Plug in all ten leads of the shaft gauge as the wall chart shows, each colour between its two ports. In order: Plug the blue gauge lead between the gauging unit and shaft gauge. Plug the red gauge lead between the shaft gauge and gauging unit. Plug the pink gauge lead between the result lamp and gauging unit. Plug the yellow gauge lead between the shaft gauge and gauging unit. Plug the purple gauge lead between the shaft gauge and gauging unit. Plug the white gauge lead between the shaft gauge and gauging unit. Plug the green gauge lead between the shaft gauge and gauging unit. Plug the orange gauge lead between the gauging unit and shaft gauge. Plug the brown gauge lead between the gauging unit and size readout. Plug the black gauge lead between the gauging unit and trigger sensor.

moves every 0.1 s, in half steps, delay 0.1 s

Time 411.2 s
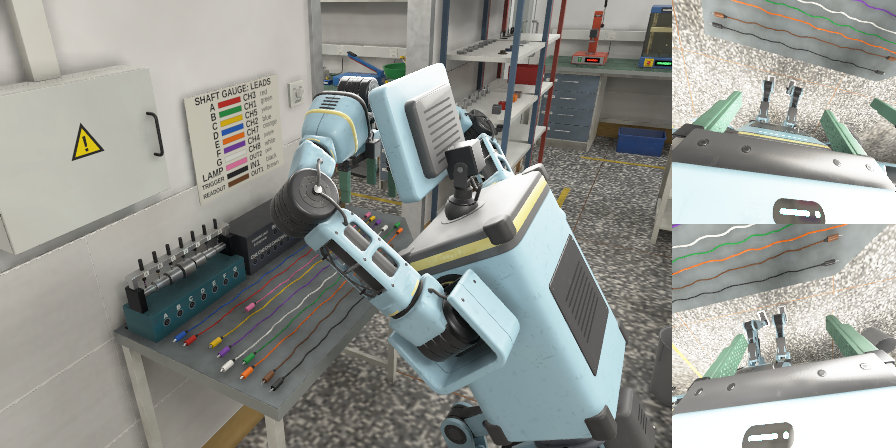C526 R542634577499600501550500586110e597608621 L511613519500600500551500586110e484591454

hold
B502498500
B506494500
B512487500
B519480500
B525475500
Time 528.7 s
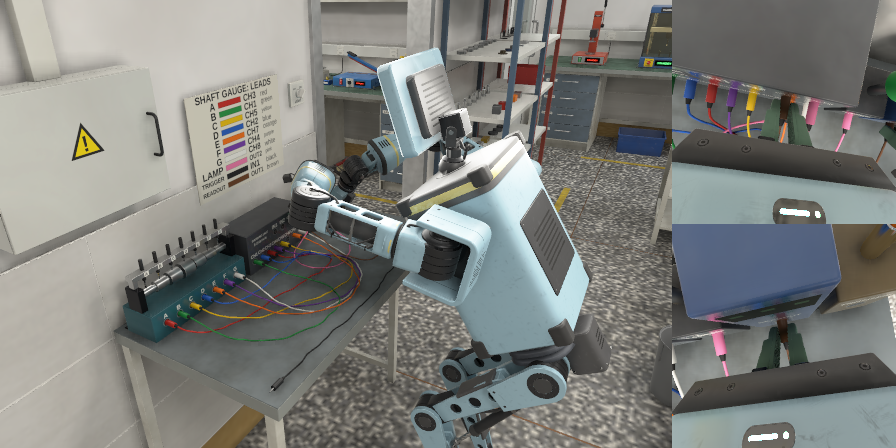C526 R489698683457586526552500586012e583629687 L460686635457586526552500585012e480632543

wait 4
R502500499500500500510 L502500499500500500510
hold
hold
hold
R500500500
R503494498500502500500 L505492497500496500500
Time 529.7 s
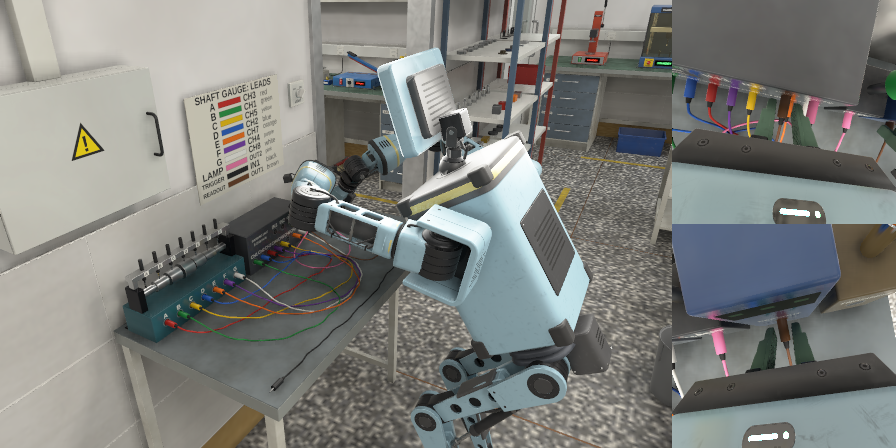C526 R489698683457586526552500586022e583629687 L460686635457586526552500585022e480632543

R510486497500504500500 L513480490500492500500
R518474491500510500500 L518466475500486500500
R525462483500516500500 L520456455500478500500
R533462473500522500500 L515460428500474500500
R538470466500528500500 L504474406499472498500
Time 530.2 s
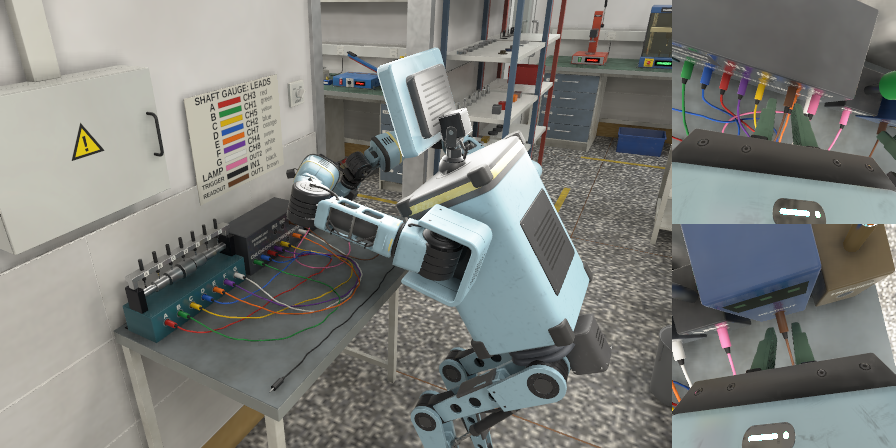C526 R494692680459586530559500580022e586624687 L464678627454586521540499592022e478626537

R537480461500530500500 L497490394499470498500
R538488458500530500500 L495502391499470498500
R540494457499530498500e487478487 L497508390500470500500
R537496457499530498500 L497510390498470501500
R537498457500530500500 L497510390497472499500
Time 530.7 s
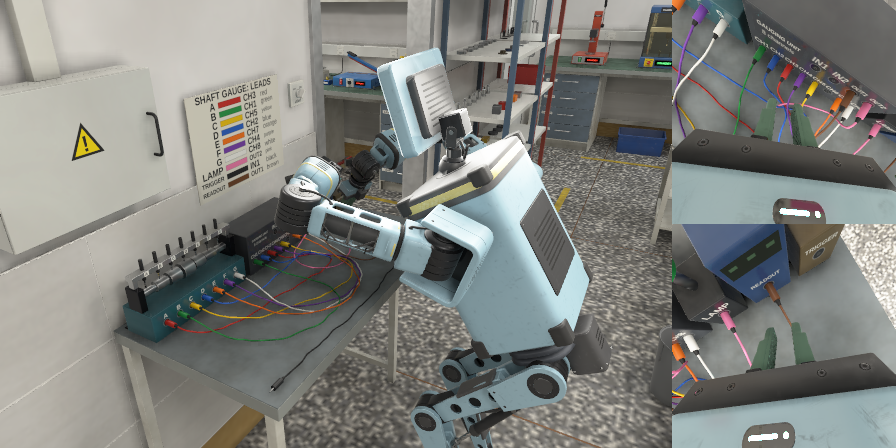C526 R504688669469587539579500561022e584619685 L463676599450586508514499599022e473624517

R539500456500528500500 L497510390499472498500e494500420
R540500457500530500500 L497510390499470498500e498498419
R540500457500530500500 L497510390499470498500
R539502456499530498500 L498508392500470500500
R539502456499530498500 L498508392498470501500
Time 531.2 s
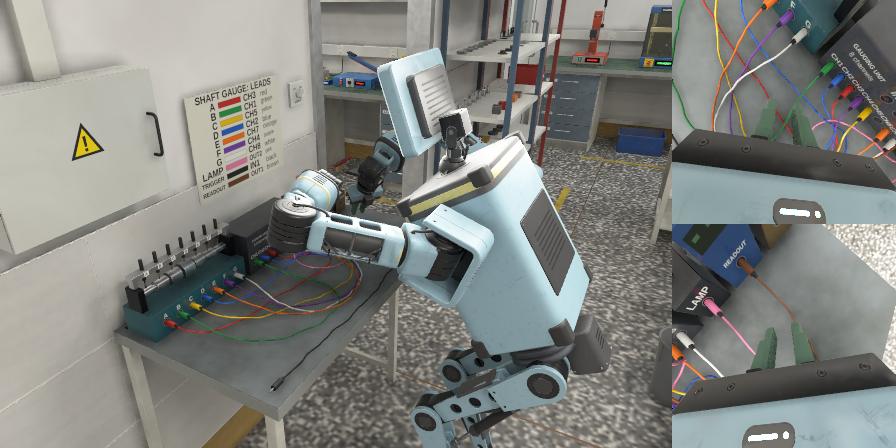C526 R515688658481586547593501537022e578617681 L462679569451587494487499599022e473625494

R540500455500530500500e475486478 L498508392497470499500
R540502455500530500500 L499510391499472498500
R539502456499530498500 L499508391500472500500
R539502456499530498500 L499508391500470500500e532518413
R540502455500530500500 L499510393499470498500e537516414
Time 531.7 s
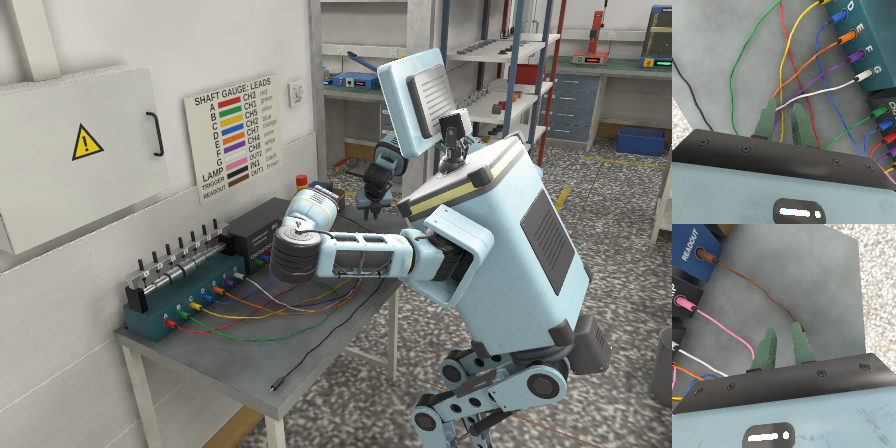C526 R526688646495587550600500510022e571615675 L462681539454587481461499592022e479630470

R540502455500530500500 L499512393499470498500
R540504455500530500500 L500514392498472501500
R540504455499530498500 L500516392498472501500
R540506455499530498500e476496475 L499518393500472500500
R539506453500530500500 L500520395500472500500
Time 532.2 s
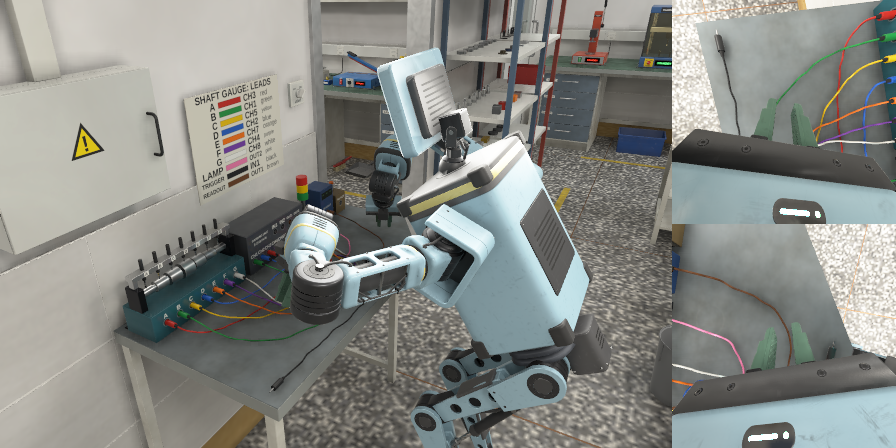C526 R538690632511587549598500479022e564614669 L461685507462587468436500577022e493639448

R539506453500530500500 L500522395497470499500
R539508453500530500500 L500522395497470499500
R537508457500528500500 L500522400500472500500
R535506460499524498500 L502520403500474500500
R526504470499520498500 L501516420500480500500e557530470
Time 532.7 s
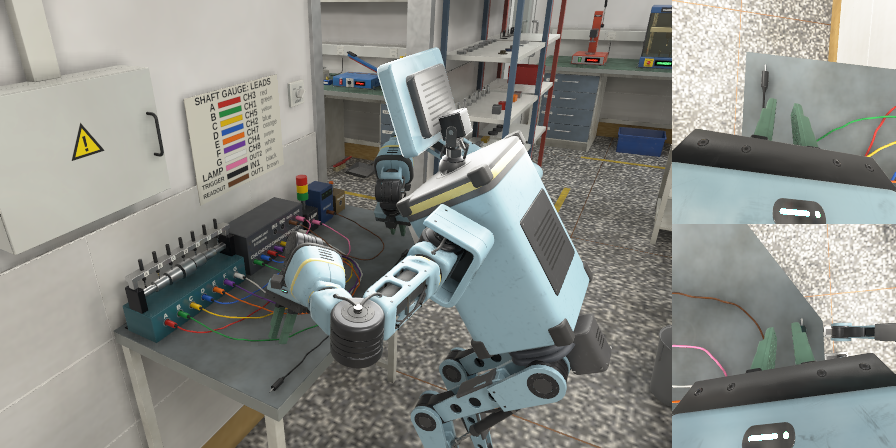C526 R547691621522586545590501456022e558615663 L461691482471587460419500559022e512648433

R516504481500514500500 L500510446498486501500
R508506490 L500508472498492501500
R502508496 L499508491
R500506500 L500508500
R500504500e500494496
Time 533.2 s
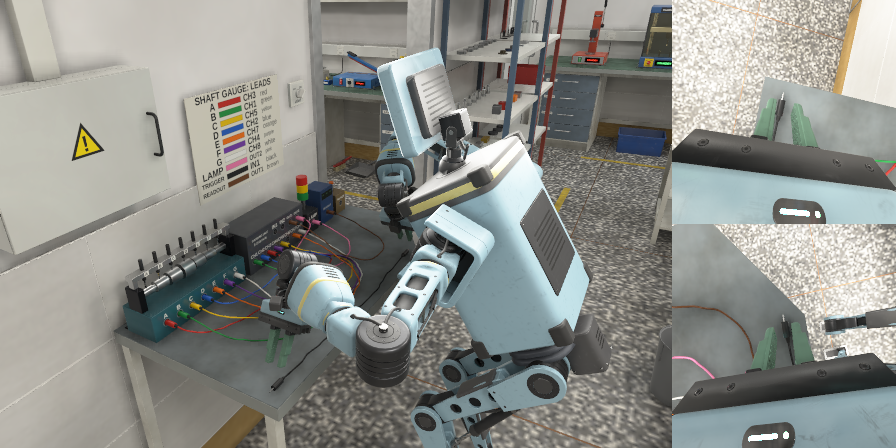C526 R551693617525586543586500449022e557616661 L461693472475587457414500551022e517651430

Re501494497
hold
hold
R498502501 L500502500
R499512503500502500500 L500512500
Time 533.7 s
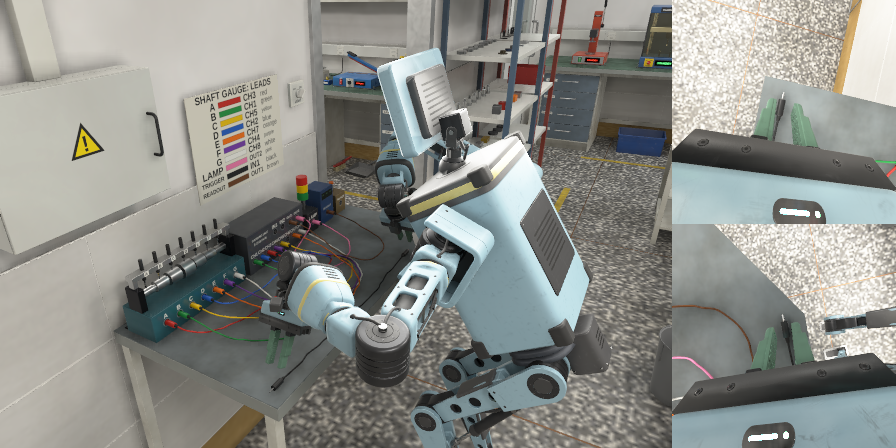C526 R550693617525587543586500449022e557615661 L461694472474586457414500551022e517651430

R499522503 L500524500
R499536505 L500536500
R499546505500502500500 L502544499
R499544503 L503542501
R498534501 L500534500
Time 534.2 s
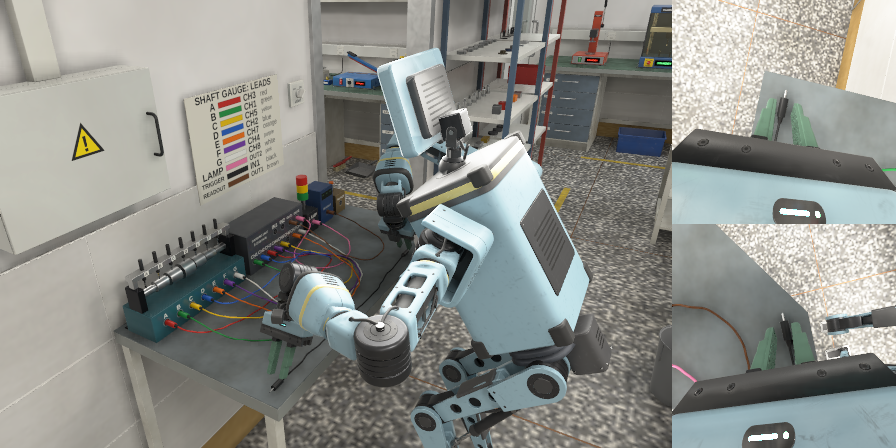C526 R550703619527586543585500447022e554622661 L461703472475586457414500551022e517651430

R500526500 L500526500
R502520499 L500520500
R500510500
hold
R500500500 L500500500
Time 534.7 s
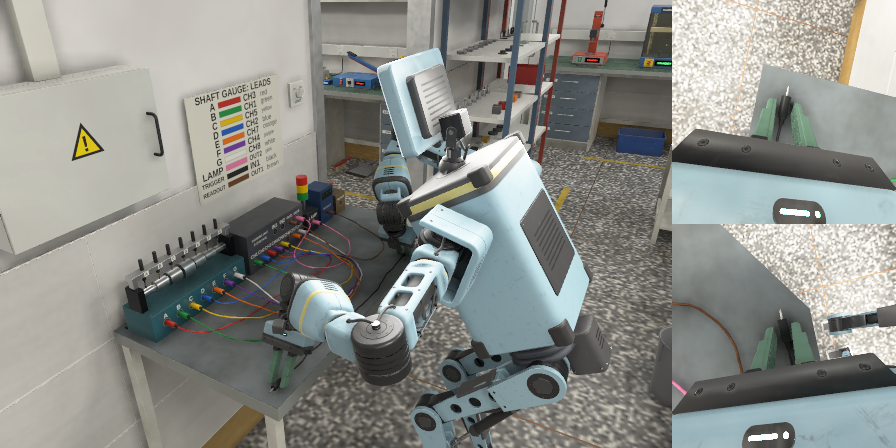C526 R550707619526586543585500447022e553624661 L461708472474587457414500551022e516651430

R500500500500500500478 L500500500500502500478
hold
hold
hold
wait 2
R499490498500496500500 L502488503500504500500
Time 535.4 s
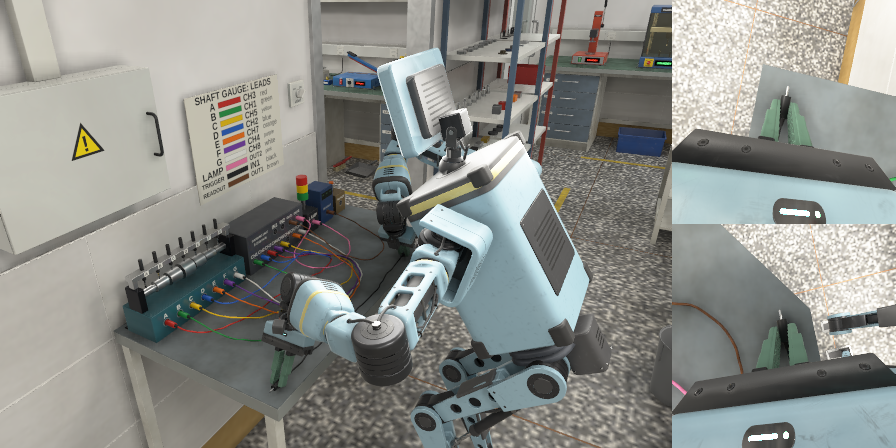C526 R550707619526586543585500447013e553625661 L461708472474587457414500552012e517651430

R495478496500492500500 L502472511500510500500
R490464495500486500500 L497452523500518500500e500504500
R482454497500478500500 L491442538500526500500e487500506
R471460513500472500500 L473446560500532500500e462486518
R460474531500470500500 L458456577500534500500e438474533
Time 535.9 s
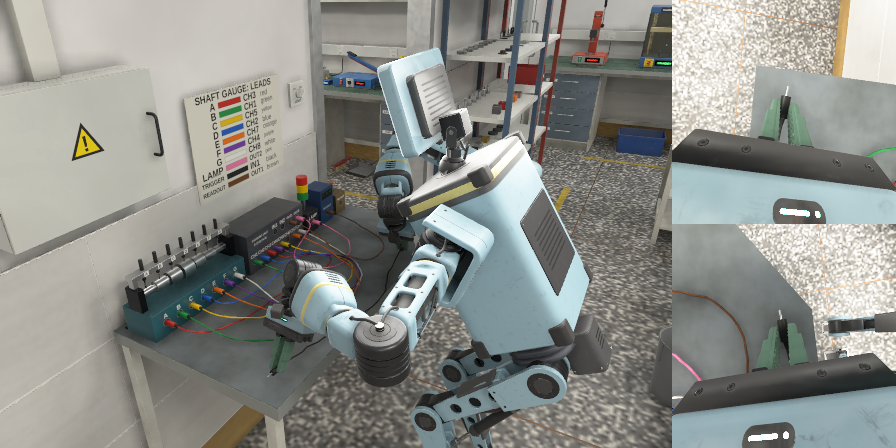C526 R547699618520586546591500459013e555618660 L460697478467587462424500565012e513650432

R450486544500470500500 L447462586500534500500
R448490550500470500500e523490523 L446464589500532500500
R447492551500470500500e524492525 L449464589500532500500
R448494550500468500500e524496525 L454466591502534499500
R448494550501468502500e524498525 L459468595502534499500
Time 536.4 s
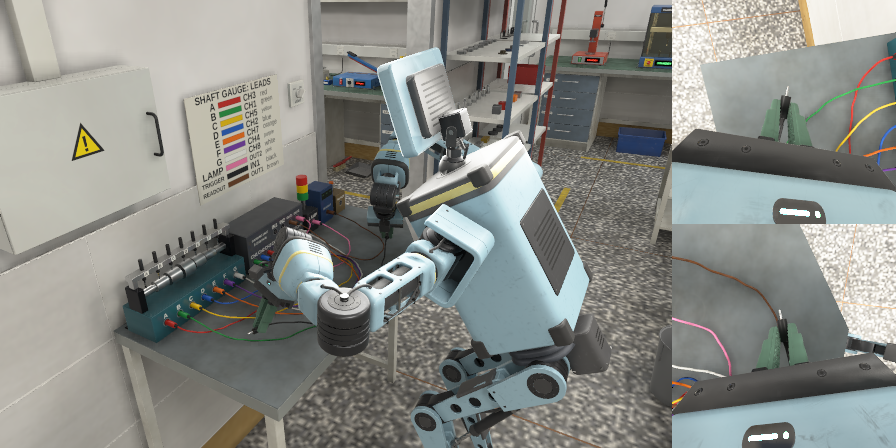C526 R532695631506587550599499490013e561617666 L446686504457587475450501587012e495641445

R449492552501470502500e527494526 L466470598501534502500
R452494552500470500500 L475474602501532502500
R456494555500468500500 L485480603500532500500
R460494557500468500500 L494484606500532500500
R462494558500468500500 L504486607501530502500e464472568
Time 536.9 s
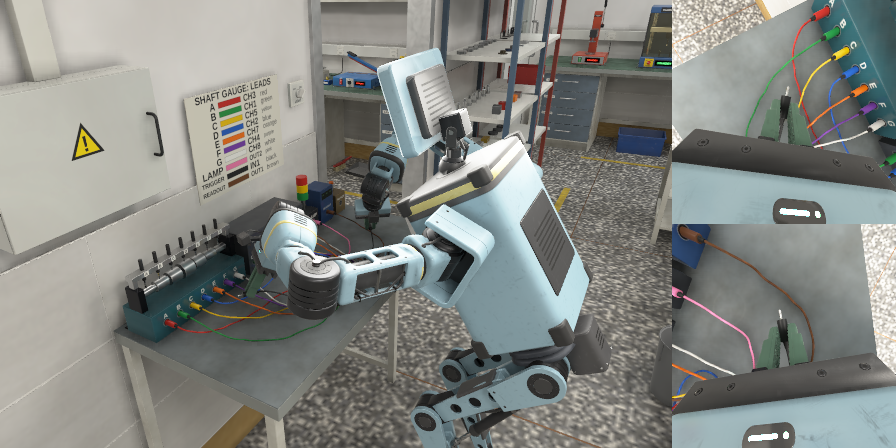C526 R521693644492587549599500516013e569617674 L440680529452587488476501597012e483633462

R468494559501470502500 L512490605501528502500e469472568
R472494561501470502500 L518494604500526500500e471478571
R476494564500468500500 L521496604502526499500e474482577
R479496566500468500500 L524496605502526499500
R486496569500470500500 L525496604500524500500
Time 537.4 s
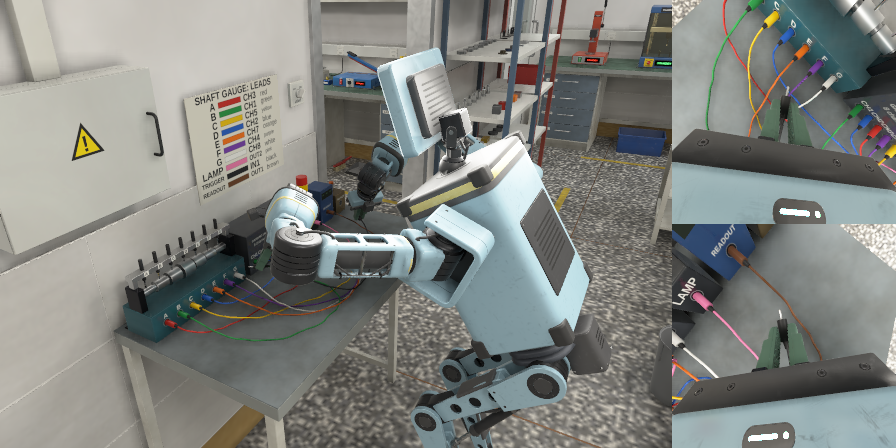C526 R512692663477587544589500546013e581618683 L445678561450587502504500600012e475627482

R490496572500470500500 L527498603500524500500
R492496572500468500500 L525498604500526500500
R494496571500468500500e562532533 L525496604500526500500e494488579
R495496573500470500500e560534529 L525496604503526501500e499488580
R495498573500470500500 L525496604503526501500
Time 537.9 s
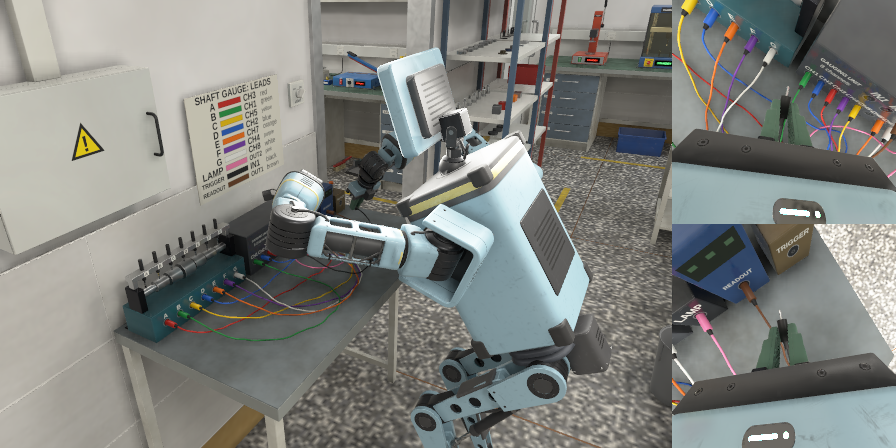C526 R510691680466587537574500568013e597624691 L452677586452587512525501597012e472624504

R494506567500470500500 L525502599500524500500
R494516560500472500500 L523508592500524500500
R495530545500478500500 L515524571500522500500
R494538529500484500500 L507538550500520500500
R495534515502490499500 L501540529502516499500
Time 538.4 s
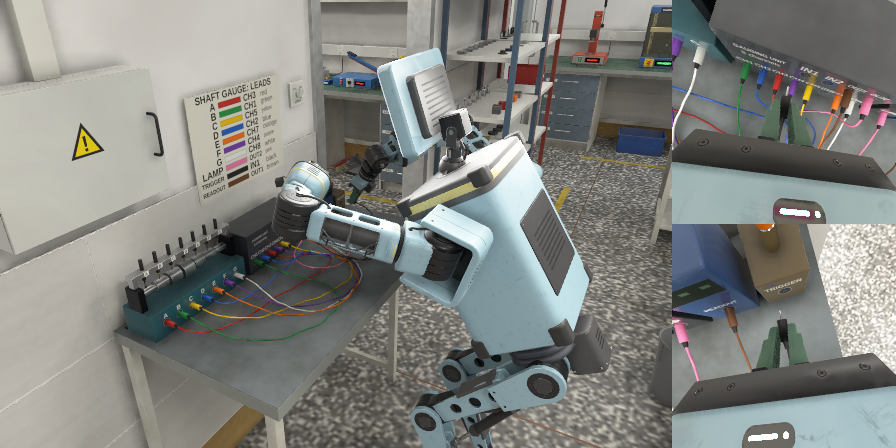C526 R508695696459587527555500583013e604630694 L457680610456587522545501589012e473627521

R496524509503492501500 L498532515503510501500
R494512506 L495516508501506502500
R494504506 L496504505500502500500
L495500503
R496500500 L497500502
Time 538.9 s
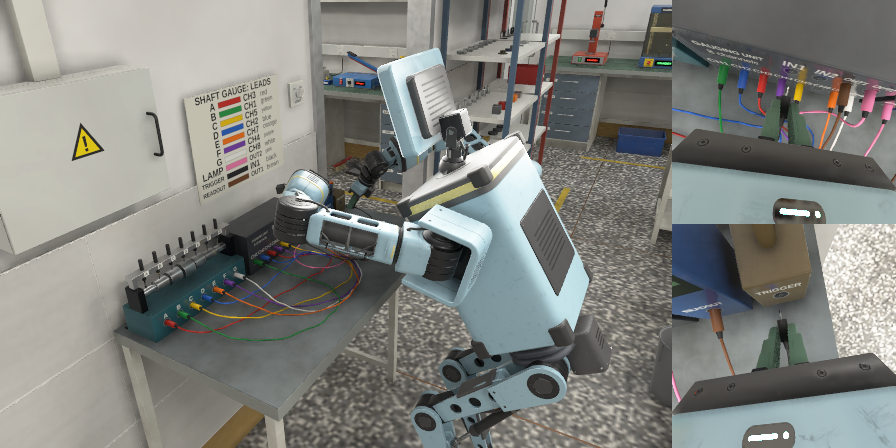C526 R507699698457586526551500586013e603632694 L457686613457587526552500586012e473630522

hold
hold
hold
R498496508 L491498505
R493494516 L484498508
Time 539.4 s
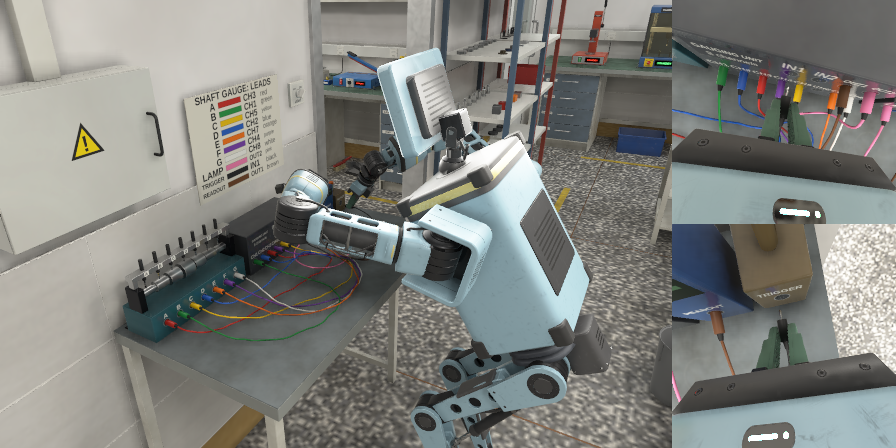C526 R506699699457586526551500586013e603632694 L455686614457587526551500586012e473630523

R489494516 L483500510
R487498510 L485500509
R485500509 L485500509
R483500510e485492495 L484500508501500502500
R479498512501500502500e485492495 L480500510
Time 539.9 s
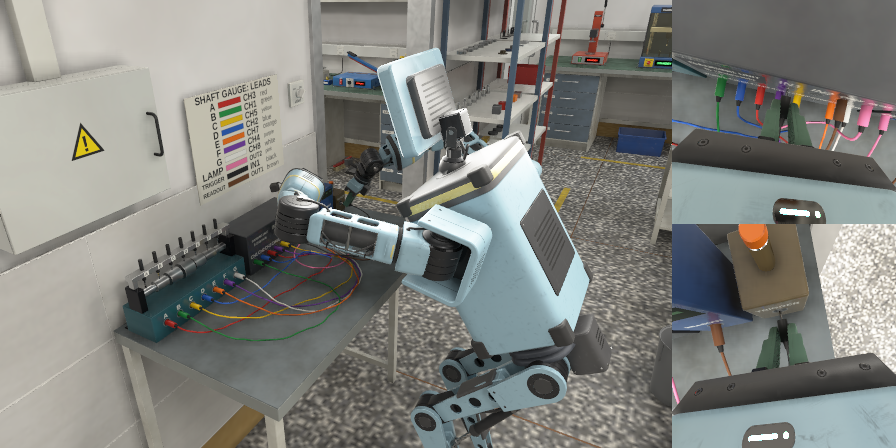C526 R503698702457586526552500586012e600631693 L452686616457587526552500586012e473631525

R477500512502500503500 L475500513502500503500
R475500513 L473498514
R473500514 L471498513503500505500
R477500512 L472500512
R477500512502500508500
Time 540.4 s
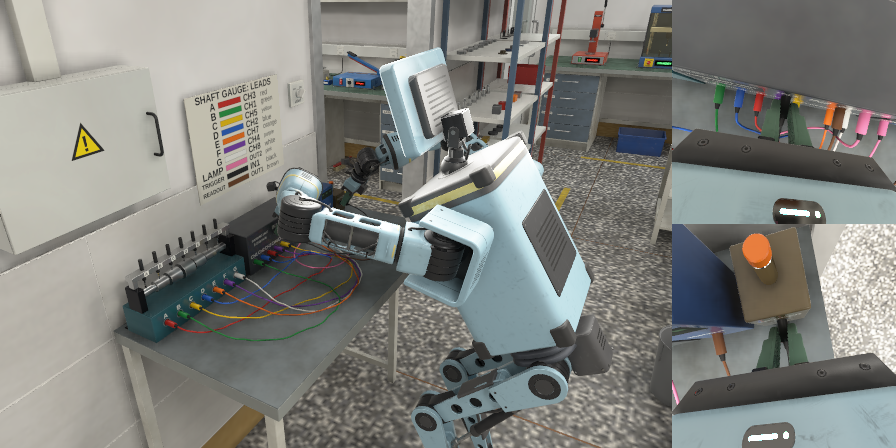C526 R501698703458587526552499586012e597631692 L450686618458587526552500585012e474632527

R477500512502500508500
hold
R477500512
R482500509 L484500508
R489500504500500504500 L489500504502498503500
R496500500 L496500500
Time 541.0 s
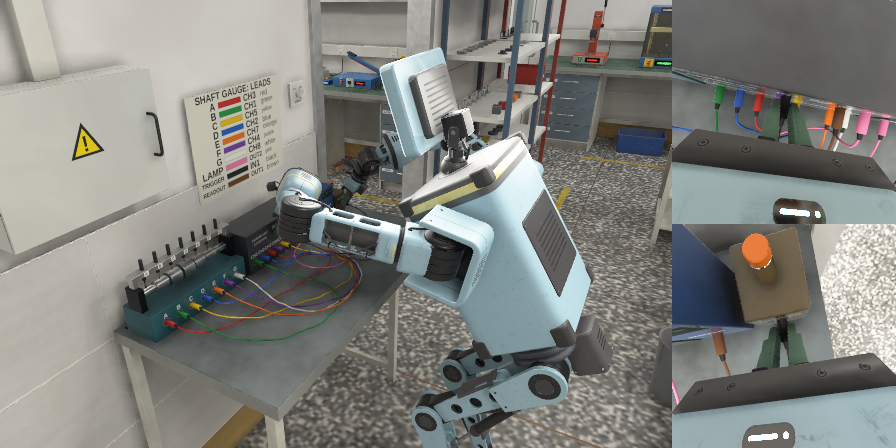C526 R501698703458587526552500586012e598631693 L449686618457587526552500586012e473632527

R501500497501498502500 L501500497501500502500
R502500496 L502500496500500500500
R501500497500500500500
hold
hold
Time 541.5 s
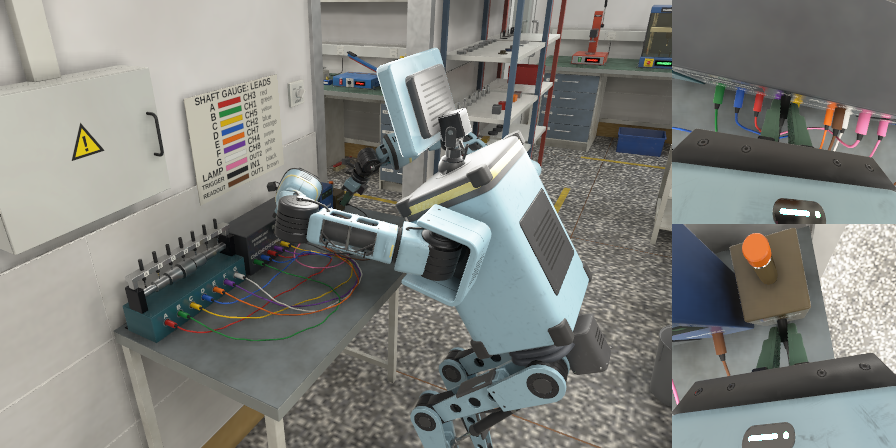C526 R501698703457586526552500586012e598631693 L449686618457586526552500586012e473632526

L502500499500500500500 B500500500
hold
hold
hold
R502500496500498500510 L502500499500500500510
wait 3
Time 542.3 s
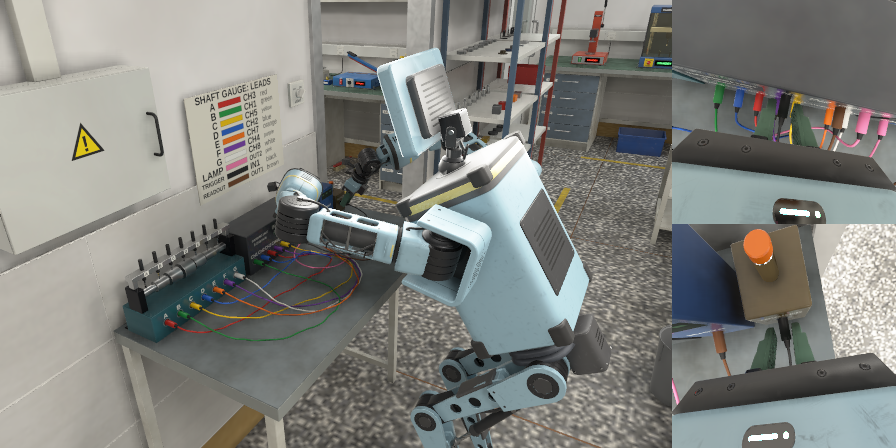C526 R501698702457586526551500586022e599631693 L450686617457586526552500586022e473632526

R502496499 L502496499
R509486495 L509484492
R520468490 L520468486
R532448488 L529448478
R547434485 L536434467
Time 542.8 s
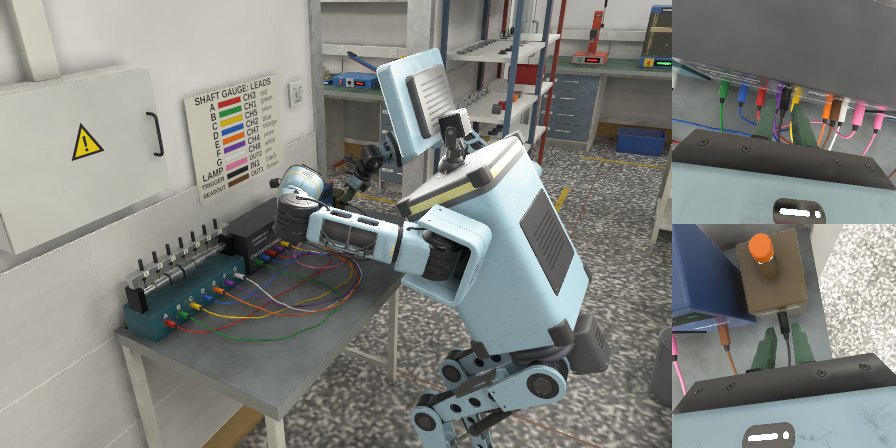C526 R505692701457586526551500586022e604629694 L453679614457586526552500585022e473628523

R563430488 L541430452
R575440489499502498500 L544442438499500498500
R585466490 L551466430
R581488491e580536505 L547488432
R560498494e565534503 L534496452
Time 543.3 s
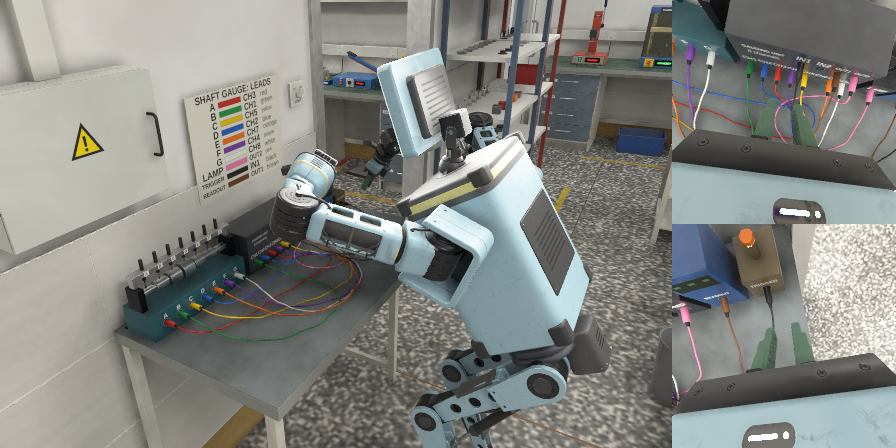C526 R525679697457586526552500586022e625630695 L466667598457586526552500585022e473621508

R537502499 L520500471
R513500499
L501502497
R500500500
hold
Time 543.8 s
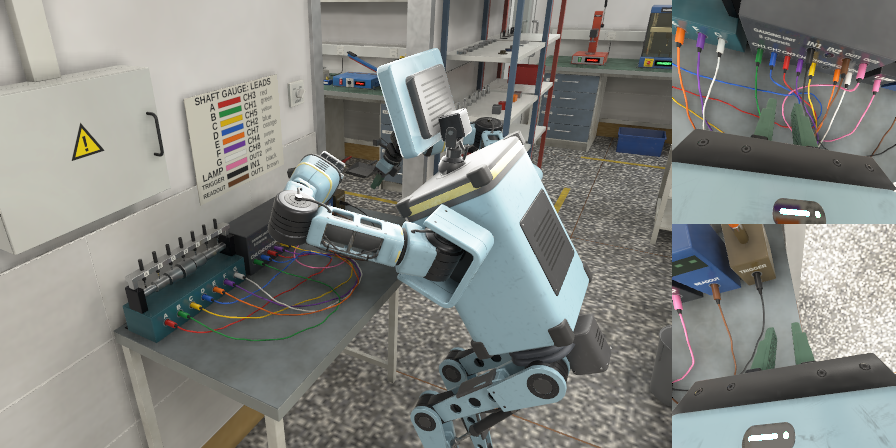C526 R530679697458587526552499586022e629632695 L468667594457587526552500586022e473621505

L500500500
hold
hold
hold
hold
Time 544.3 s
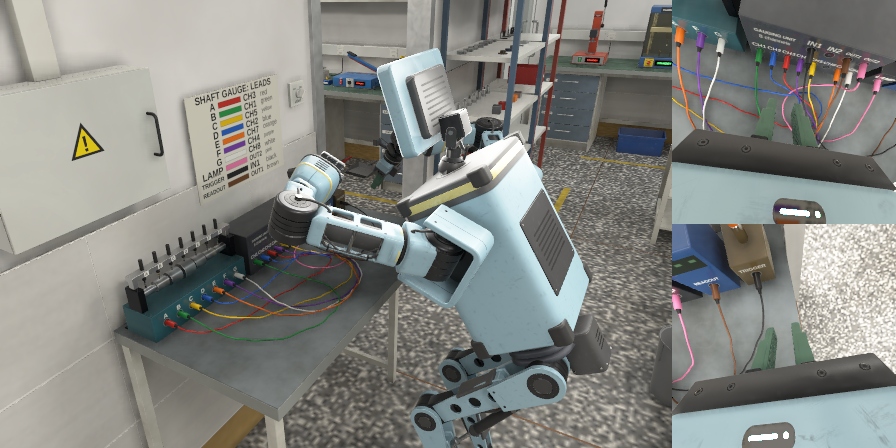C526 R530680697458587526552499586022e629632695 L468667594457587526552500585022e473621505

hold
hold
hold
hold
hold
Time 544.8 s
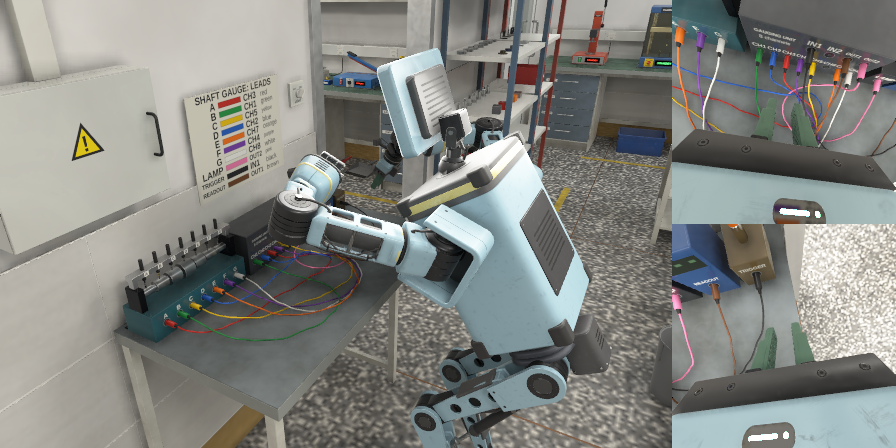C526 R530680697458587526552499586022e629632695 L468667594457587526552500585022e473621505

done
